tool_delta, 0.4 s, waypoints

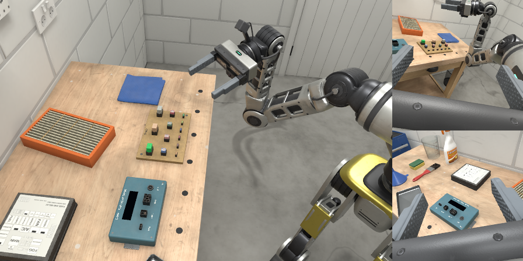R 41 499 657, -80 25 -55, -59 -12 80, 84. L 431 478 310, -66 7 75, 74 -13 66, 110. Camera 1714, 3 71 70, 100 -4 0

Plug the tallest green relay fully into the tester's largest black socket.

R408530557469479521478 L500500500
